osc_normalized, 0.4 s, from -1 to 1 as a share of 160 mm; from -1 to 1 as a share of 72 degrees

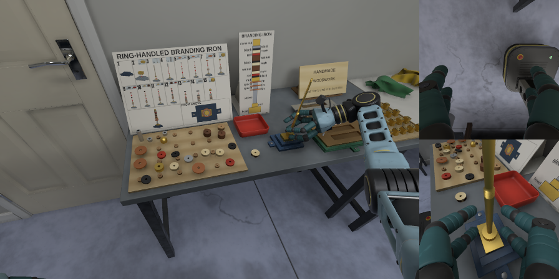R 568 -402 851, 31 80 -52, 93 -36 0, 32, tips 19 -24 131, 19 24 131, -19 25 131, -19 -24 131. L 250 369 789, 0 0 -100, 0 -100 0, 112, tips 19 66 131, 19 -66 131, -19 -66 131, -19 66 131. Base. Head -12 45. Camera 132 -17 1302, 69 -15 -71, -21 -98 0

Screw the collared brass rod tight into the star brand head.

[0.000, 0.000, 0.000, 0.000, 0.000, 0.000, 0.52, 0.000, 0.017, 0.000, 0.000, -0.016, 0.000, 0.000, -0.045, -0.002, 0.000, 0.040, 0.001, 0.000, 0.000, 0.000, 0.000, 0.000, 0.000, -1.00, 0.000, 0.000, 0.000, 0.000, 0.000, 0.000, 0.000, 0.000, 0.000, 0.000, 0.000, 0.000, 0.000, 0.000, 0.000, 0.000, 0.000]
